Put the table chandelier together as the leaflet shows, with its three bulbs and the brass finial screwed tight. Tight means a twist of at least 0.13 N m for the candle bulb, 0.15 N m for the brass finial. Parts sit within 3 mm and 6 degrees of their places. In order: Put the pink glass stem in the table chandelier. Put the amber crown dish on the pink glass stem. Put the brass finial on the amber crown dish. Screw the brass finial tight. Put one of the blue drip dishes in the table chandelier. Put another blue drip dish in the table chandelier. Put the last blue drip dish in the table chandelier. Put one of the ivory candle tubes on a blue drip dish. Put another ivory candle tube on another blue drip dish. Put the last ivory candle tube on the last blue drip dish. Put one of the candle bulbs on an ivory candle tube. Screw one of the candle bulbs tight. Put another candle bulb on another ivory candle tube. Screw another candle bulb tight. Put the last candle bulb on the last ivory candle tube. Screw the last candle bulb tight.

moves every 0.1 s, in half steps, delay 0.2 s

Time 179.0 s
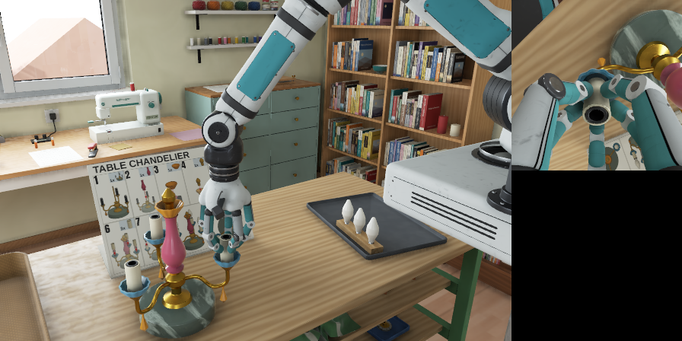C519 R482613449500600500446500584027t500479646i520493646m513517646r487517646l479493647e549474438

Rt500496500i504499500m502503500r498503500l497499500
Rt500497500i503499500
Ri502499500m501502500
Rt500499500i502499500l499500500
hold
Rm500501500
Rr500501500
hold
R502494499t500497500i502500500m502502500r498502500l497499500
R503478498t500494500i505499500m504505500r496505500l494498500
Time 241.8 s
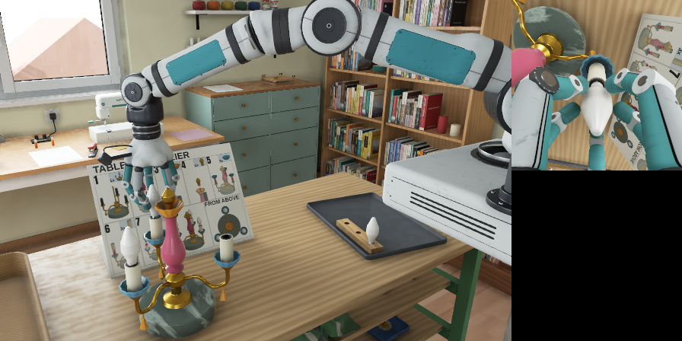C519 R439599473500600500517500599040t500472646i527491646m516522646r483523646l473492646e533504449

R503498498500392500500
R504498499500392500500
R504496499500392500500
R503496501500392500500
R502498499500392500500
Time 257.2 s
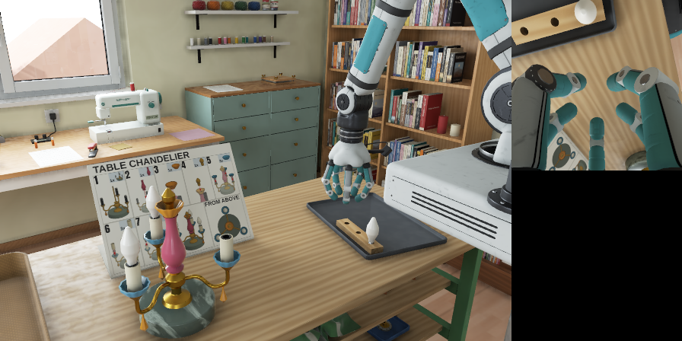C519 R560613510499600500428500431047t500468647i529491647m518525646r482526647l470490646e587460470

R565538517502464499500
R538536510502470499500
R519530504502478499500
R507516500
hold
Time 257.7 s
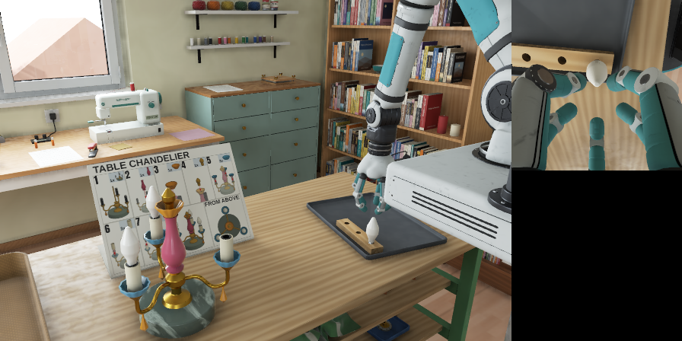C519 R579623516499600500454499411047t500468647i529491647m518525646r482526647l470490646e593466481

hold
hold
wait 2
R500500500
hold
hold
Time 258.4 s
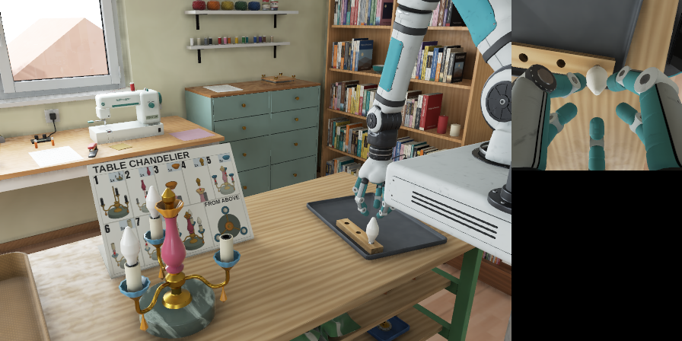C519 R580625516500600500458500409047t500468647i529491647m518525646r482526647l470490646e593467483

R502500499
R501508497
R502520496
R503534498
R502544499
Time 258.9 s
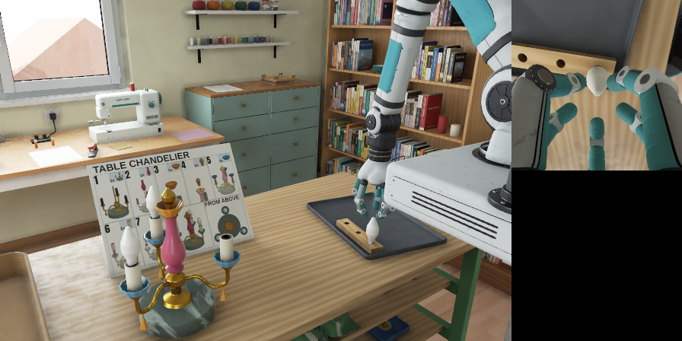C519 R579627516500600500458500409047t500468647i529491647m518525646r482526647l470490646e592468484

R502546499
R502542499t500502500i498500500m499499500r501498500l501500500
R502532499t500501500
R502522499t500505498i493502497m496494497r505493497l507502497
R502512499t500501500i499500500m500499500r501499500l501500500
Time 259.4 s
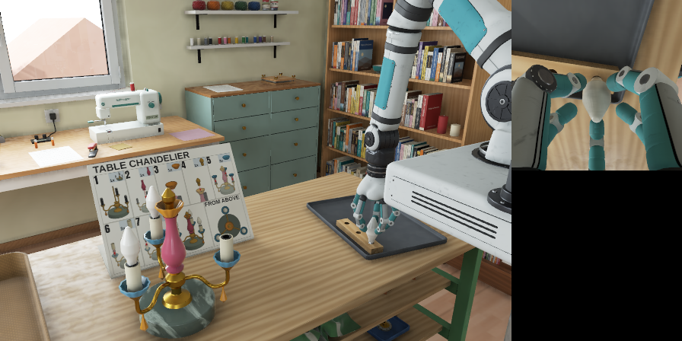C519 R579638516500600500458500409046t500469647i529491647m518525646r482525647l470490646e589476491

Rt500501500i499501500m500499500r501498500l501500500
Rt500505498i493503497m496494498r505494497l506502498
Rt500500501i500500501m500501501r500500501l499500501
Rt500503501i498500501m499499501r501498501l501501501
Ri504499502m499499502r498503502l501500502
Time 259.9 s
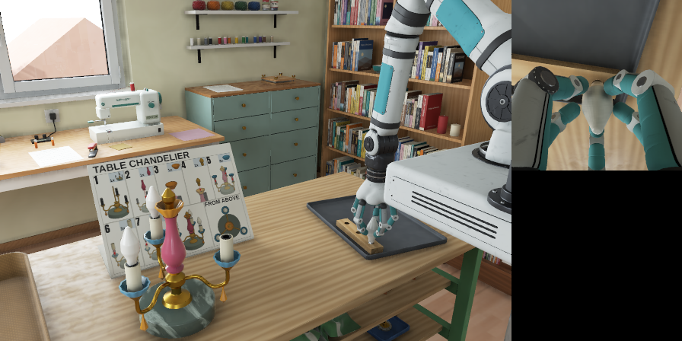C519 R579641516500600500458500409034t500474645i523493645m515520645r486519645l475492645e588479493

Rt500505501l503501501
Rt500505500m497496500l504501500
Rt500502499i498501499m499498499r502498499l502501499
Rt500506496i489503496m494492495r507490495l508503496
Rt500511494i482505492m490486491r511485492l514505492
